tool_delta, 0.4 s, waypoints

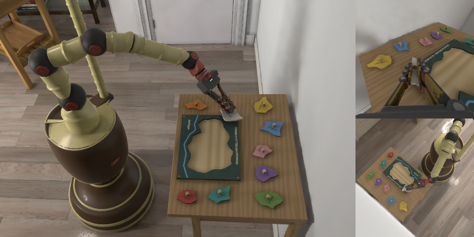R 144 1156 1006, 61 59 -53, -65 -1 -76, 13. Camera 1239, -6 77 64, 100 8 0

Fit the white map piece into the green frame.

R515648510473500519487
